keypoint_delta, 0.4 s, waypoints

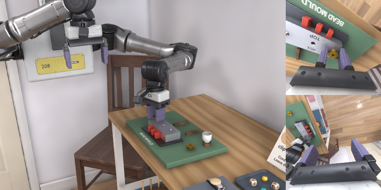R -172 203 894, 0 100 0, -93 0 -36, 94. L 28 457 1060, 0 100 0, -64 0 77, 32. Camera 527, -2 33 94, 100 5 0

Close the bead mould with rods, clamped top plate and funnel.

R500500500 L501499500482501457519500543
